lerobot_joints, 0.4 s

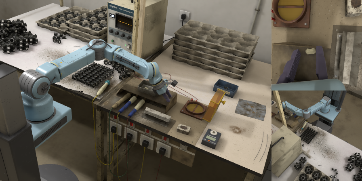R joints 6 84 -85 90 82 60 139, 495 -513 89, 15 -57 -81, -97 -25 0, 36. Torso joints 477. Camera -741 -957 1023, 73 38 -57, 50 -87 6
{"j1.pos": 5.6, "j2.pos": 83.7, "j3.pos": -85.0, "j4.pos": 90.1, "j5.pos": 82.0, "j6.pos": 60.2, "j7.pos": 138.5, "grip.pos": 50, "t1.pos": 476.8}

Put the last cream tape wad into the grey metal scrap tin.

{"j1.pos": 5.9, "j2.pos": 84.3, "j3.pos": -84.7, "j4.pos": 89.7, "j5.pos": 82.8, "j6.pos": 59.8, "j7.pos": 138.6, "grip.pos": 50, "t1.pos": 476.4}
